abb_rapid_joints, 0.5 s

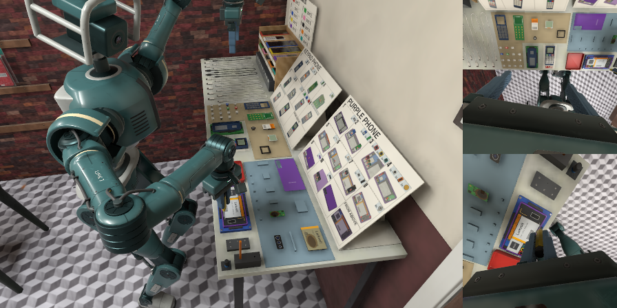R joints 100 52 -102 119 -87 83 -78, 392 -195 98, 0 0 -100, -58 -81 0, 13. L joints 155 45 -123 93 -47 106 -139, 381 263 401, 0 0 -100, 0 -100 0, 110. Torso joints 387. Base. Camera 488 -760 776, -9 75 -65, 99 11 -2
T_ROB_R: MoveAbsJ [99.8,51.9,-102.1,119.2,-86.8,83.1,-78.0], vmax, fine, tool0;
T_ROB_R: g_MoveTo 12.8;
T_ROB_L: MoveAbsJ [155.0,45.5,-122.9,93.3,-47.2,106.1,-139.1], vmax, fine, tool0;
T_ROB_L: g_MoveTo 110.0;
Set_torso [387.1];
Set_base [0.0,0.0,0.0];

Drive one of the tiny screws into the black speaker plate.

T_ROB_R: MoveAbsJ [99.2,51.7,-101.8,118.8,-87.0,83.2,-144.7], vmax, fine, tool0;
T_ROB_R: g_MoveTo 0.0;
T_ROB_L: MoveAbsJ [155.1,45.4,-122.9,93.2,-47.2,106.1,-139.2], vmax, fine, tool0;
Set_base [0.1,0.0,0.0];
